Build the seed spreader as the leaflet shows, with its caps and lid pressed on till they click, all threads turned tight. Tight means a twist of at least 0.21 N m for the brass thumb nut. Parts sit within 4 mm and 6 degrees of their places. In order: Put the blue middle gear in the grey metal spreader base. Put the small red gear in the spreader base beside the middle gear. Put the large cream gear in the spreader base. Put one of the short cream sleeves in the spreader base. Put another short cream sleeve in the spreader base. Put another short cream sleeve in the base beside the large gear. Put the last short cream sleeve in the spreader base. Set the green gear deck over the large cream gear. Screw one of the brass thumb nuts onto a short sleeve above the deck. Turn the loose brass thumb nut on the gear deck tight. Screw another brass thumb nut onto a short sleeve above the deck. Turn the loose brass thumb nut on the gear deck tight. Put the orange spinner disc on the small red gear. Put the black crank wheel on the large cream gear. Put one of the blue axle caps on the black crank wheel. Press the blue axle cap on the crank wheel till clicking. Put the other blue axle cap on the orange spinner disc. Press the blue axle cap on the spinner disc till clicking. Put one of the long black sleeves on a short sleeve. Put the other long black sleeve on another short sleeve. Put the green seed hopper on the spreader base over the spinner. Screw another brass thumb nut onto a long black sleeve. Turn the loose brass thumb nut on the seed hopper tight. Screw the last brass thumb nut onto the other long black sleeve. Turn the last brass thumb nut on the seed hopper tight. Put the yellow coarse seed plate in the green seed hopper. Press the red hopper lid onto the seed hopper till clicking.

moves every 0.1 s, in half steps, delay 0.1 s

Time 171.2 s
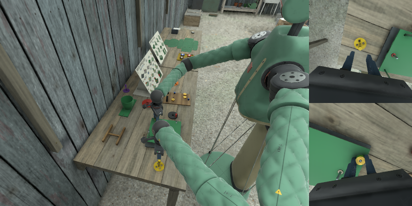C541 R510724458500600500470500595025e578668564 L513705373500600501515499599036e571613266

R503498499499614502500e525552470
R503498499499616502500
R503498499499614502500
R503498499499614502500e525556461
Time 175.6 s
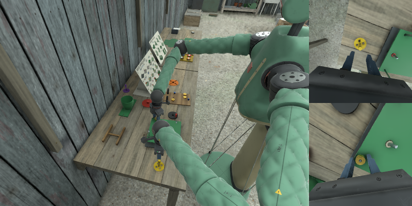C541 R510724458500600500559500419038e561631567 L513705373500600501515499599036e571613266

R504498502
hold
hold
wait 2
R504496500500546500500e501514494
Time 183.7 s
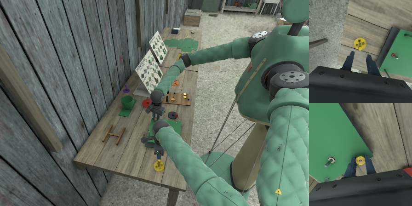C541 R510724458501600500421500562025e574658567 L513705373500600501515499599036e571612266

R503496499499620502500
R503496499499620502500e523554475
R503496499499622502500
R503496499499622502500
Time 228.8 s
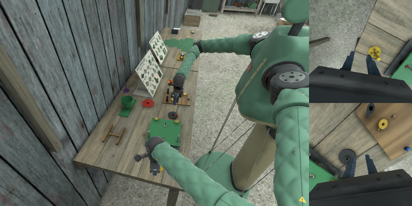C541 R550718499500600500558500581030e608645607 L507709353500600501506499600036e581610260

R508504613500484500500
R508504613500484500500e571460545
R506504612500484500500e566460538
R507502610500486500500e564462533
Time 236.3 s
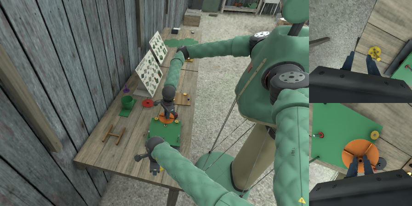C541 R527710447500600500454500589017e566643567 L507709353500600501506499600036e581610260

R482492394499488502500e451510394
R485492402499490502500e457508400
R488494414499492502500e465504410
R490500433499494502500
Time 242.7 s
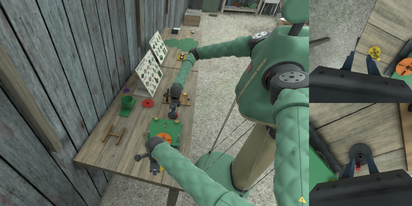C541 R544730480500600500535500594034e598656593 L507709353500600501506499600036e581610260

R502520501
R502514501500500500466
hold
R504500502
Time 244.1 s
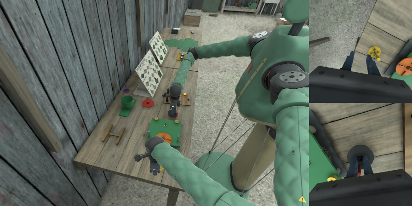C541 R542726478500600500521500598016e594653592 L507709353500600501506499600036e581610260

R486466464500440500500
R485468466500440500500
R485468466500440500500
R487470467500438500500
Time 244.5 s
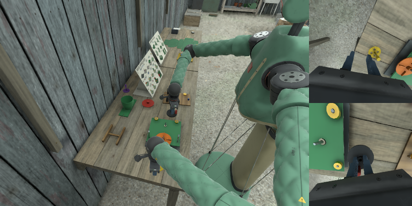C541 R539718470500600500478500598016e584647587 L507709353500600501506499600036e581609260

R487474467500440500500e455468469
R485476466500440500500e454468467
R486478464500440500500e457474464
R486480464500438500500e461476466
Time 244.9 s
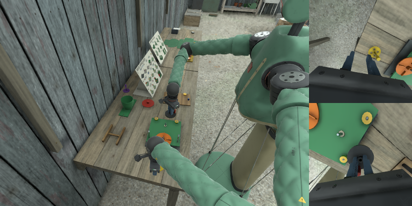C541 R536713463500600500438500578016e575640581 L507709353500600501506499600036e581610260

R485484466500438500500e462474464
R484486468499440502500e464476465
R487486467497440501500e466478464
R488488465500440500500
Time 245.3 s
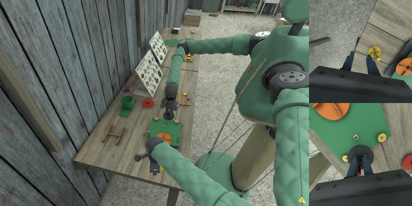C541 R532710455500600500410500543016e568634575 L507709353500600501506499600036e581609260

R485490466500440500500
R485492466500440500500
R486496469500442500500
R491504473500452500500
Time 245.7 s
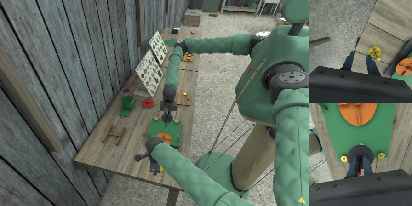C541 R528709448500600500400500499016e561630567 L507709353500600501506499600036e581609260

R494510484499468502500
R499510493
R502506501
R504500502500500500500
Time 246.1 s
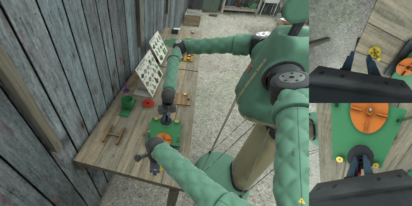C541 R526711444500600500403500475016e559629563 L507709353500600501506499600036e581609260

hold
hold
R502506501
R502516501
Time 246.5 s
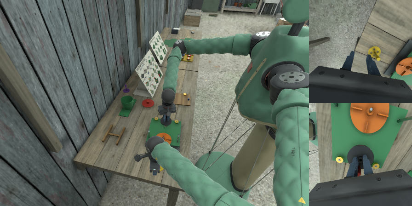C541 R527711444500600500403500475016e559629563 L507709353500600501506499600036e581609260

R502520501
R502518501e496508489
R504522502
R502528501
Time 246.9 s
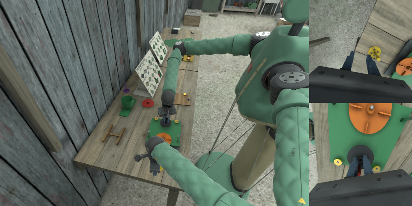C541 R526716444500600500403500475016e559631562 L507709353500600501506499600036e581609260

R502528501
R502520501
hold
R504500502
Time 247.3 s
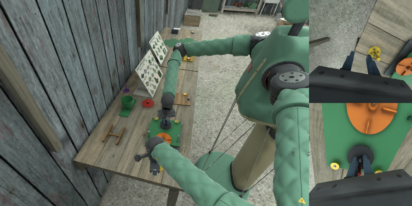C541 R526721444500600500403500475016e559634561 L507709353500600501506499600036e581609260

hold
hold
R502498501500500500514
hold
hold
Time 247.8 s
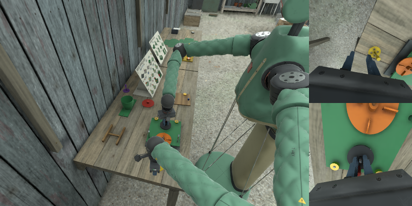C541 R526722444500600500403500475016e559635561 L507709353500600501506499600036e581609260

hold
R504494502
R504482502
R504466502
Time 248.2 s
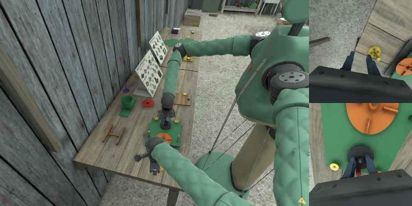C541 R526722444500600500403500475030e559635561 L507709353500600501506499600036e581609260

R505448504
R509438513500500500497
R523448535
R540468559e526478552
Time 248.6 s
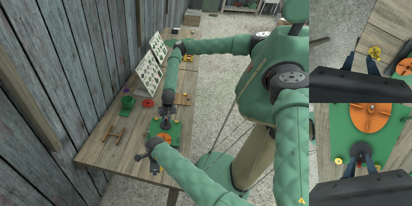C541 R527712445500600500403500475030e559630564 L507709353500600501506499600036e581609260

R553488579e541488566
R560500588e552490576
R563508590
R561510589
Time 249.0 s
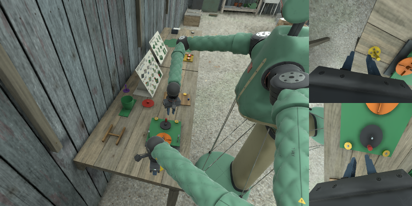C541 R537709460500600500403500475027e568626579 L507709353500600501506499600036e581609260

R561514589
R561514591
R561514591500502500500e577494570
R560514588e577488566
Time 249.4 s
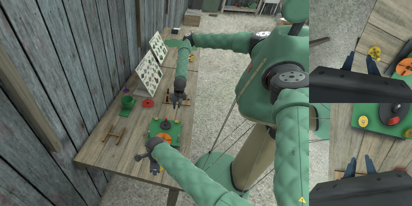C541 R550712479500600500403500475027e584625596 L507709353500600501506499600036e581609260

R561516589
R561514589
R561514589
R560514588
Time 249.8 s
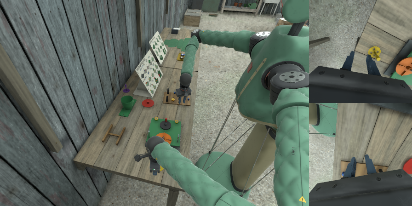C541 R562715498500600500403500476027e604623611 L507709353500600501506499600036e581610260

R561516589e598482549
R560516588
R552512576
R546514566
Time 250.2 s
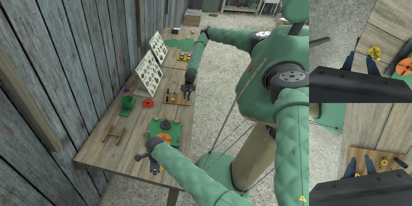C541 R575719516500600500403500476027e626620623 L507709353500600501506499600036e581609260

R532518549
R522524533
R512524517
R505516504
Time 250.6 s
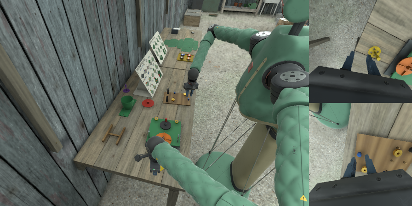C541 R582723527500600500403500476027e640618627 L507709353500600501506499600036e581610260

R502508501500502500500
R502500501
hold
hold
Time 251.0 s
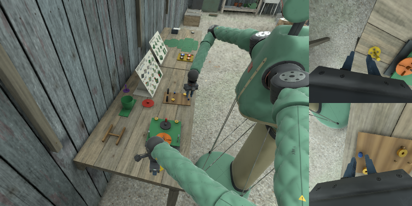C541 R582726528500600500403500477027e641619627 L507709353500600501506499600036e581610260

hold
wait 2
R503500499
hold
hold
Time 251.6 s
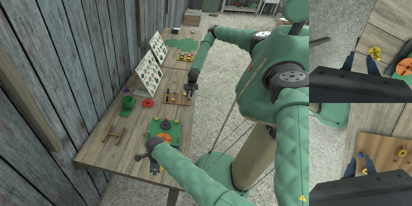C541 R582726528500600500403500477027e641619627 L507709353500600501506499600036e581609260

hold
R501508503
R501520503
R502528501e481510493
R504528502
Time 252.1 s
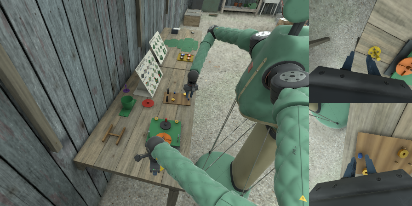C541 R582728528500600500403500476027e640620627 L507709353500600501506499600036e581609260

R502524501
R504518502
hold
hold
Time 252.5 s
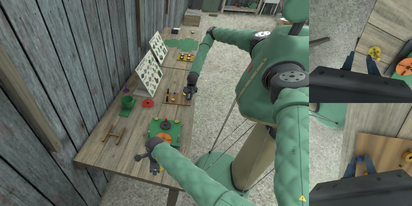C541 R582733528500600500403500476027e638622626 L507709353500600501506499600036e581610260

R502498501500500500473
hold
hold
hold
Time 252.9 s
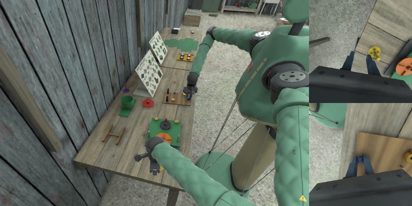C541 R582734528500600500403500476015e638623626 L507709353500600501506499600036e581610260

R502496501
R501484498
R498468495
R488458479
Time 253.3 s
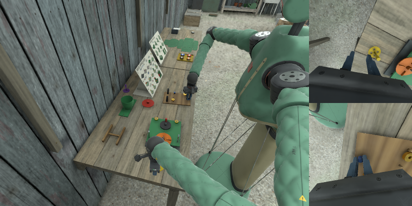C541 R582732527500600500403500476015e638622626 L507709353500600501506499600036e581610260

R475456459
R460462436e414504472
R448470419e391510459
R441474410e383516448
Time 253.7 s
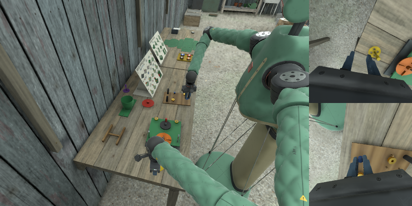C541 R575724517500600500403500476015e629621623 L507709353500600501506499600036e581610260

R441474410e387516444
R444474413e395514441
R447474412e398512436
R445474411
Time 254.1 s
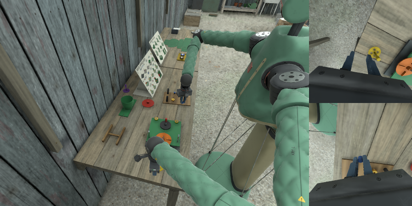C541 R562718498500600500403500477015e606624612 L507709353500600501506499600036e581610260

R443474411
R441474410
R442476412
R444476413e418502421
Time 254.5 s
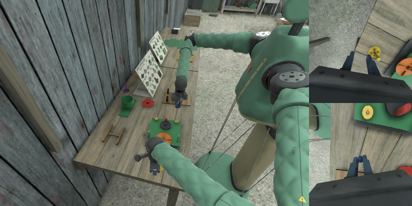C541 R550713478500600500403500477015e586626597 L507709353500600501506499600036e581609260

R444476413e422498418
R444478413e427500416
R446480414
R449482420
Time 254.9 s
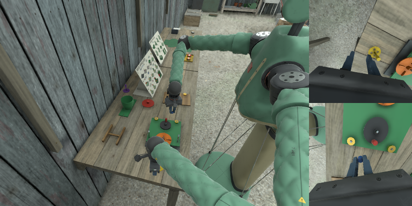C541 R537709460500600500403501477015e570626581 L507709353500600501506499600036e581609260

R454488429
R464496445
R474502461
R487508481
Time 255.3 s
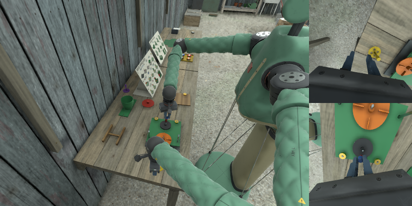C541 R528708445500600500403500476015e560628566 L507709353500600501506499600036e581609260

R498512495
R502508501
hold
hold
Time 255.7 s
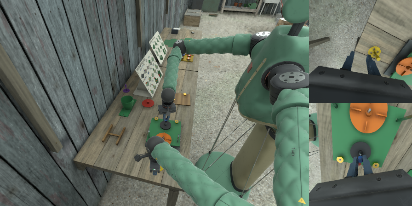C541 R526710444500600500403500476015e559629563 L507709353500600501506499600036e581609260

R502510501
R504522502
R504524502e498512490
R502520501
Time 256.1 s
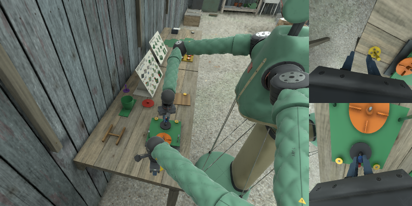C541 R526713444500600500403500476015e559631563 L507709353500600501506499600036e581609260

R501516503
R503516504
R504512502
R504510502
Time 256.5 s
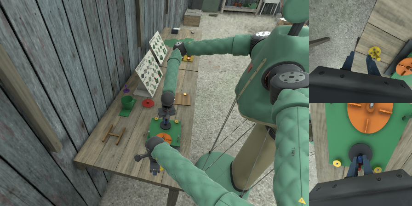C541 R526718444500600500403500476015e559632562 L507709353500600501506499600036e581609260

R502504501
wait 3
R502498501500500500513
hold
hold
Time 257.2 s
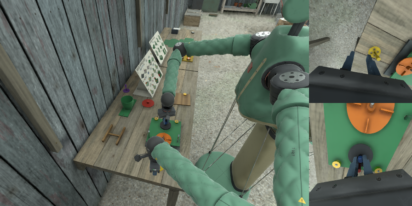C541 R526719444500600500403500476015e559633562 L507709353500600501506499600036e581609260

hold
hold
hold
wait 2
R504492502
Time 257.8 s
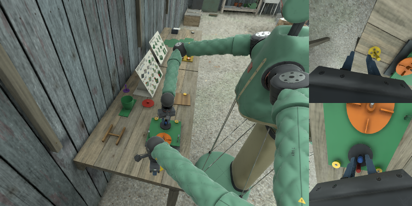C541 R526719444500600500403500476028e559633562 L507709353500600501506499600036e581609260

R504482502
R502476501
R502476501
R504482502
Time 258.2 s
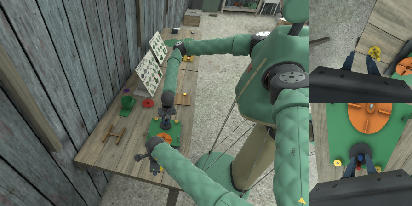C541 R526716444500600500403500476028e559632562 L507709353500600501506499600036e581609260

hold
hold
R502498501500500500472
hold
hold
